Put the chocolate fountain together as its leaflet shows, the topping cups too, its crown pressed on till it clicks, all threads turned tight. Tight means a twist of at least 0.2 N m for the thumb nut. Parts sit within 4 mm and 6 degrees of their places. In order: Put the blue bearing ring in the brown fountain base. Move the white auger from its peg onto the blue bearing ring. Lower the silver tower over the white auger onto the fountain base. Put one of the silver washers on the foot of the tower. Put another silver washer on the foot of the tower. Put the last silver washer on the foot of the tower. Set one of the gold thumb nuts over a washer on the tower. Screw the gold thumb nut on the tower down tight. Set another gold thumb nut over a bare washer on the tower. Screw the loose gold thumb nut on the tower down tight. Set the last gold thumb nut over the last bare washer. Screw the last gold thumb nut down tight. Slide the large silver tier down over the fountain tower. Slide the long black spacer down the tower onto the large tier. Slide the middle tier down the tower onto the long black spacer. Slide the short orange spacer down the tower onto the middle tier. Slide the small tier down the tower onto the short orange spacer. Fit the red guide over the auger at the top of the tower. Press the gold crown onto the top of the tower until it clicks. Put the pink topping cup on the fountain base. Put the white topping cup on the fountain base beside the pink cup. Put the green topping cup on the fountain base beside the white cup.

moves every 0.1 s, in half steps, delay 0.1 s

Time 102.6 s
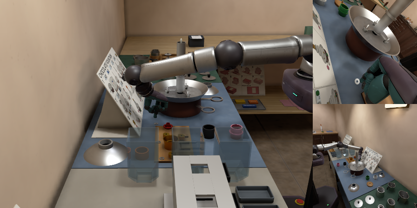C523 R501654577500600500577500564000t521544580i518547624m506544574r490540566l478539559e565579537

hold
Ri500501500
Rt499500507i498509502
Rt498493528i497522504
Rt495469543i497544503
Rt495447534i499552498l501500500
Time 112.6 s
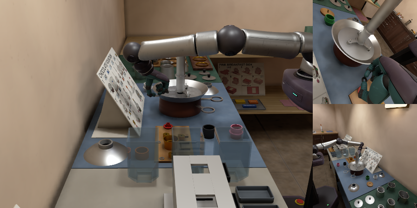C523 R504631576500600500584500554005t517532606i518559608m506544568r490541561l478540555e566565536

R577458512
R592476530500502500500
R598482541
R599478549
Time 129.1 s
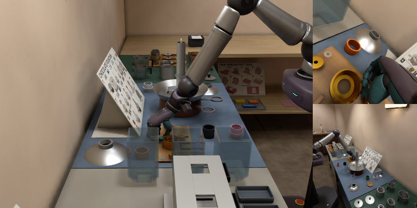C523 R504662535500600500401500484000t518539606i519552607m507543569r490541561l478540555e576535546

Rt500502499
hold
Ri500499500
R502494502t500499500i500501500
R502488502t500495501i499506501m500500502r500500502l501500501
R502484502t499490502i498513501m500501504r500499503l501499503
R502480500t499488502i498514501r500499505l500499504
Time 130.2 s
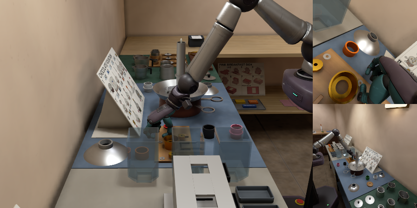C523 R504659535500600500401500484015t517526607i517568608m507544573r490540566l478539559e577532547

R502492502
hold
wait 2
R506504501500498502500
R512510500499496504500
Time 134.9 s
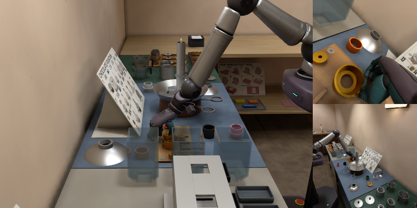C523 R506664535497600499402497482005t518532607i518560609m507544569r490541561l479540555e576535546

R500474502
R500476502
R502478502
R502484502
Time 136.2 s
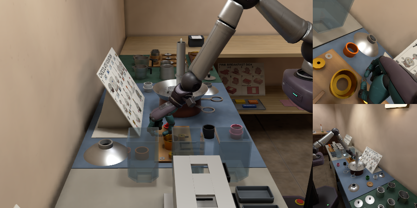C523 R506655535497600499402497482005t518532607i518560609m507544569r490541561l479540555e580527549

R535402539500502500500
R549406552
R561418566500502498500
R567430576500502498500
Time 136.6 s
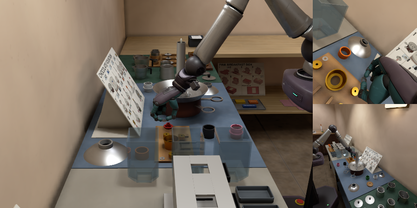C523 R511640541496600499402496483005t518532607i518560609m507544569r490541561l479540555e591515558

R572442583500502498500
R576450585500504498500
R577460590
R578466592500504498500
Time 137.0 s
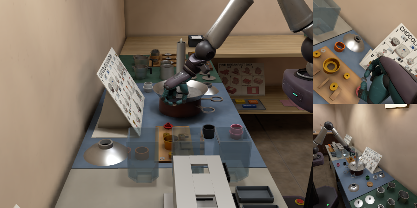C523 R521631552497600500401497484005t518532607i518560609m507544569r490541561l479540555e600509567

R578472594
R578476596500504500500
R575478598500504500500
R573482597
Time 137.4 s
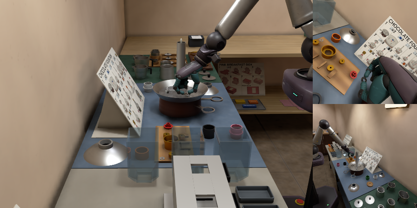C523 R534626569497600500401498486005t518532607i518560609m507544569r490541561l479540555e616504584

R573484601498504498500
R570486603498504498500
R570488605498506498500
R567488606500506500500
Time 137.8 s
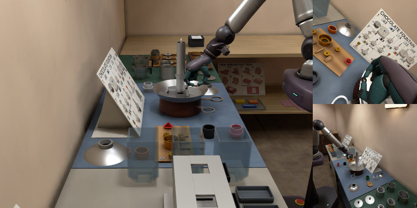C523 R545624585498600500401498488005t518532607i518560609m507544569r490541561l479540555e633506601

R565490608500506500500e624548588
R561492609500506500500e625558583
R556492612500506500500e620564576
R552490614500506500500e612566564
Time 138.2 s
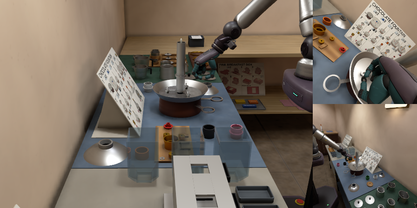C523 R554622600498600500400498491005t518532607i518560609m507544569r490541561l479540555e647512612

R546488614500506500500e602566554
R537488615500508498500e587566545
R524488619500508498500e566564539
R508486618500508498500
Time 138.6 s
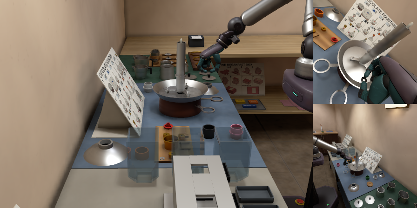C523 R561621618499600500400498494005t518532607i518560609m507544569r490541561l479540555e664522621

R486486607500508500500
R461486588500506500500
R436496559500506498500
R419508530
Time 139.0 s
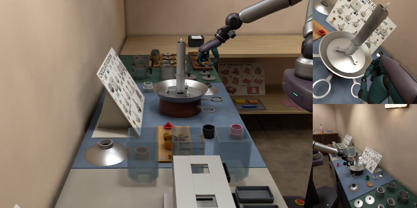C523 R559619637499600499400499499005t518532607i518560609m507544569r490541561l479540555e665532628

R411528497
R413548474502502500500e400510514
R427564458502502500500
R442574452
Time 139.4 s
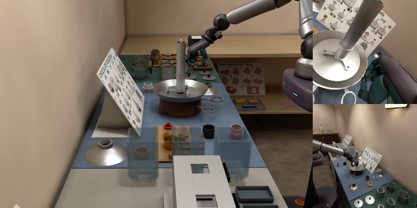C523 R547622638500600499400500500005t518532607i518560609m507544569r490541561l479540555e654533630

R459568456
R474556463
R488536475
R496518487
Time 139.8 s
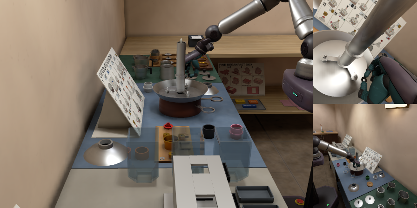C523 R539634631500600500400500501005t518532607i518560609m507544569r490541561l479540555e640534630

hold
hold
hold
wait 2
R501498496
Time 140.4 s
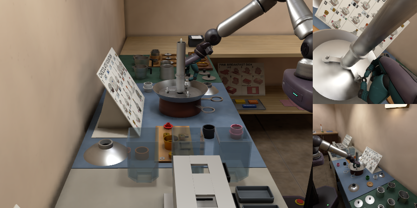C523 R538636630500600500400500501005t518532607i518560609m507544569r490541561l479540555e639534630

hold
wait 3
R499500494
R496502489502500502500
R494502487
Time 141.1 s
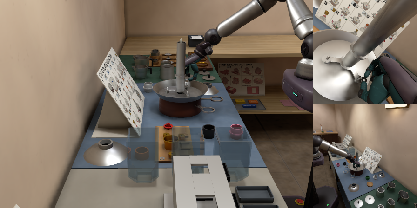C523 R538636630500600500400500501005t518532607i518560609m507544569r490541561l479540555e638534629

R496502489
R498502491
hold
R501502496
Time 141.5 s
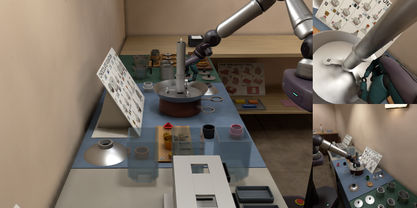C523 R537636628499600501400499501005t518532607i518560609m507544569r490541561l479540555e636532628

hold
hold
hold
R502504500502500502500
R502510500
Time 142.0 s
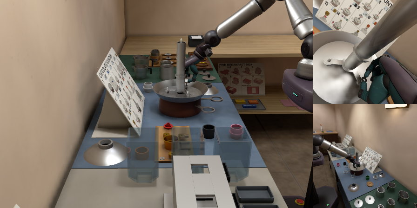C523 R537637628499600501400499501005t518532607i518560609m507544569r490541561l479540555e636532628

hold
hold
hold
hold
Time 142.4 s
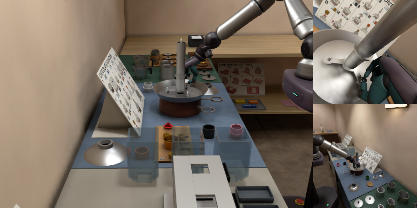C523 R537638628498600501400498501005t518532607i518560609m507544569r490541561l479540555e635533628

R502504498
R502508498
R502512498
R500512498
R500508498
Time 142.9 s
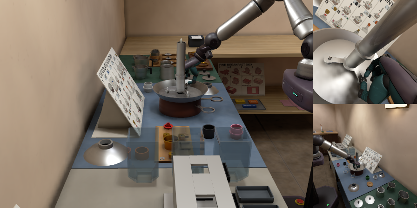C523 R537639628498600501400498501005t518532607i518560609m507544569r490541561l479540555e635533628

R500504498
hold
hold
Rt499501499i501497499
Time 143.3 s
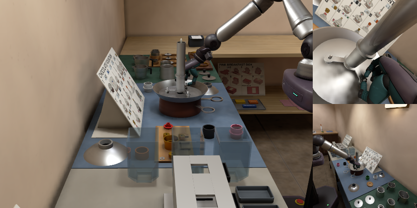C523 R537641628498600501400498501005t518532607i518560608m507544569r490541561l479540555e634533628

Ri500499500
Rt500499500i500501500
Rt500496500i499503500
Rt500494501i499506500
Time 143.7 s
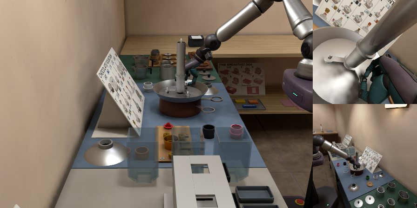C523 R537641628498600501400498501006t517531607i518560608m507544569r490541561l479540555e634533628

Rt500496500i499507500m500500503r500500502l500500502
Rm500500504r500499503
Ri500502499m500500504
R502496498i500500499m500500503r500500502l500500502
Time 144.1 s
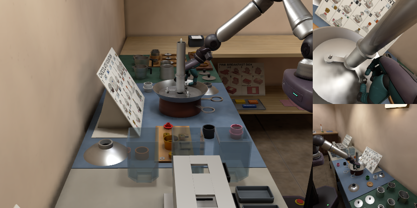C523 R537641628498600501400498501014t517527607i517567608m507543572r490540563l478540557e634533628

R502486498r500500502
R504472503
R510458512
R516452521t500501500l501499501
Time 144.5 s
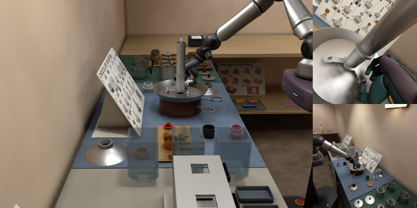C523 R537639628498600501400498501014t518527607i517567608m507543574r490540566l478540558e636533628

R521454528
R520460526
R515474519
R508486510
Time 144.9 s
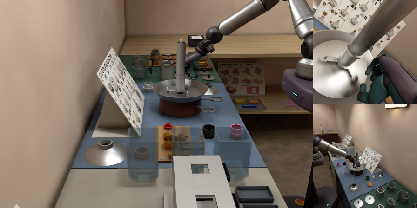C523 R540632632498600501400498501013t518527607i517567608m507543574r490540566l479539559e643533630

R504494503
hold
hold
R502478498e512500500
R504456499
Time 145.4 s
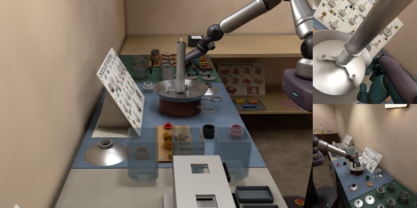C523 R540631633498600501400498501013t518527607i517567608m507543574r490540566l479539559e644533630

R512420500500496500500
R522392500500492500500
R538376495500486500500
R553376490500480500500
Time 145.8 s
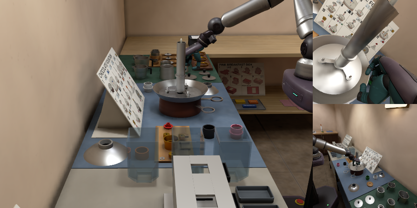C523 R541621634498600501400498499013t518527607i517567608m507543574r490540566l479539559e649531629

R565394478500472500500e591502493
R572416465498466498500e588514496
R570448440498462498500e577522500
R564476418498458498500
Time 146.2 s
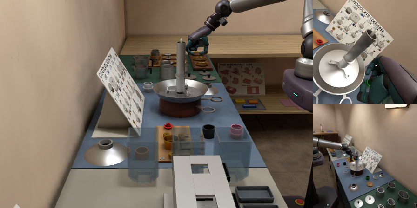C523 R550604631498600501401498487013t518527607i517567608m507543574r490540566l479539559e663530627

R549502393498456500500
R534520374498458500500
R514532362498462500500
R498538357500466498500
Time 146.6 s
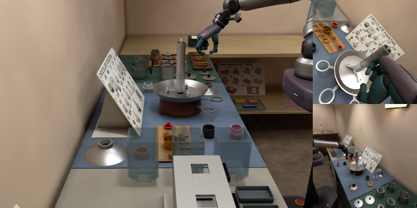C523 R559602617498600500406498465013t518527607i517567608m507543574r490540566l479539559e671533627

R482540358500470498500e439494511
R472538358500472500500e421490508
R463536361498476500500e404486504
R457532362498478500500e389478495
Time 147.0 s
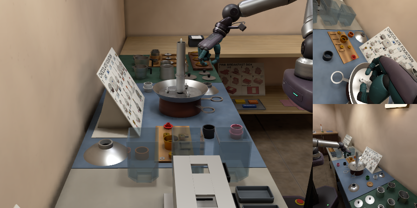C523 R557608592499600500415499447013t518527607i517567608m507543574r490540566l479539559e659531628

R451530362498480500500e377476485
R446528364500482500500e370474476
R442526365500484500500
R437524368500484500500
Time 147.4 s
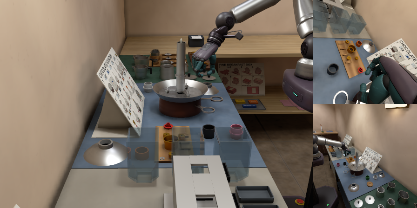C523 R549614570500600500421500438013t518527607i517567608m507543574r490540566l479539559e639527625

R433524369500486502500
R431524371500486502500
R428522373500486502500
R426522374500488502500e371512431
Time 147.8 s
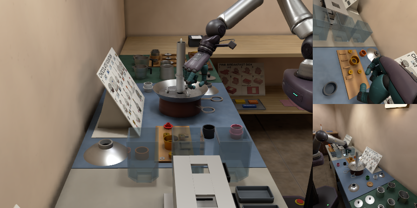C523 R538618550500600500427500432013t518527607i517567608m507543574r490540566l479539559e617525616

R424524376500488502500
R421528379500490500500
R421534381500490500500
R420542385502490500500
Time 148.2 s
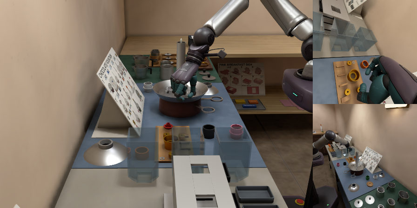C523 R526622530500600500431500427013t518527607i517567608m507543574r490540566l479539559e597530604

R421554391502490502500
R423568400500492502500
R434590416500494502500e411588432
R447606435500494502500e423592443
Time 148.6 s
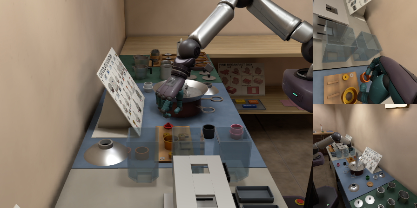C523 R514629514500600500435500424013t518527607i517567608m507543574r490540566l479539559e584536594

R465614459e441586456
R480608478
R491592492
R498570500
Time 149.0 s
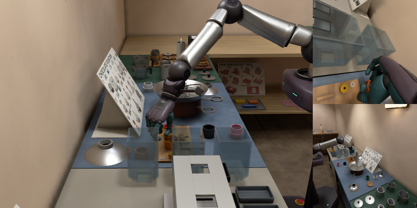C523 R507648505500600500437500422013t518527607i517567608m507543574r490540566l479539559e572552585

R500544502
hold
hold
hold
